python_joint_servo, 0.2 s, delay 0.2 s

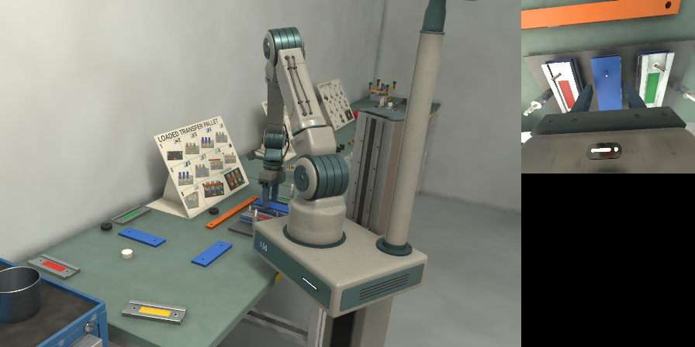R joints 94 35 -16 124 23 24 -68, -62 -388 63, 0 1 -100, -86 -50 -1, 57. Torso joints 603. Base. Camera 806 856 691, -52 -79 -33, -85 53 7
arm.servo_j([1.639, 0.608, -0.277, 2.173, 0.396, 0.415, -1.193])
arm.gripper.move(0.057)
torso.move(0.603)
base.move(0.000, 0.000, 0.000)

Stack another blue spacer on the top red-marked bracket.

arm.servo_j([1.446, 0.448, -0.407, 2.248, 0.360, 0.512, -0.940])
arm.gripper.move(0.060)
